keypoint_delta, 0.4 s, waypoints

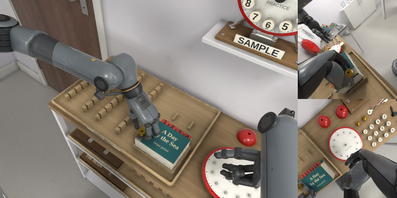R 209 560 270, -78 52 34, 48 85 -21, 45, tips 17 16 123, 26 78 125, 6 78 124, -13 40 66. L -6 627 411, -1 100 1, -74 -2 67, 34, tips 17 -22 124, 26 -72 125, 6 -72 125, -13 -41 66. Base. Camera 727, 2 75 66, 100 -2 0

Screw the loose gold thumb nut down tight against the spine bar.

R500500500498496501502504499t500500500i500500500m500500500r500500500 L498499499485501463522499533t500500500i500500500m500500500r500500499 B500500500
